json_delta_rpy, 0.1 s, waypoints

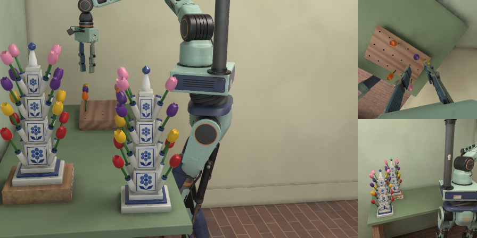R 559 -176 218, 0 2 -100, 93 -37 -1, 42. Base. Camera -264 1878 643, 18 -94 -29, -98 -19 3

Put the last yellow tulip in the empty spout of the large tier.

{"arm": {"position": {"x": 25.4, "y": -35.8, "z": -40.0}, "rotation": {"roll": -1.3, "pitch": 0.0, "yaw": -1.4}}, "base": {"forward": 0.2, "left": -0.5, "turn_left": 0.0}}
